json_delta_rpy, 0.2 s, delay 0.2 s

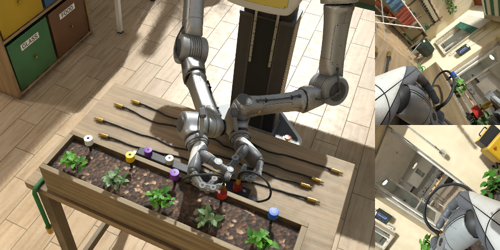R 810 173 185, 26 97 0, 96 -26 -4, 7, tips 17 34 122, 18 68 124, 7 47 80, -11 43 71. L 703 177 86, 100 -9 -1, -9 -100 3, 6, tips 17 -34 122, 19 -67 123, 7 -47 77, -11 -44 69. Base. Camera 1452 369 1097, -62 -29 -72, -43 90 1

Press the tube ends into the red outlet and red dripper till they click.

{"right": {"position": {"x": 0.4, "y": 0.6, "z": 0.9}, "grip": 0.00, "thumb": {"thumb_x": 0.4, "thumb_y": 2.5, "thumb_z": 0.1}, "index": {"index_x": 0.0, "index_y": -2.5, "index_z": 0.1}}, "left": {"position": {"x": 0.2, "y": -0.4, "z": 1.0}, "grip": 0.00, "thumb": {"thumb_x": 0.4, "thumb_y": -2.6, "thumb_z": 0.0}, "index": {"index_x": 0.5, "index_y": 2.7, "index_z": 0.1}}}
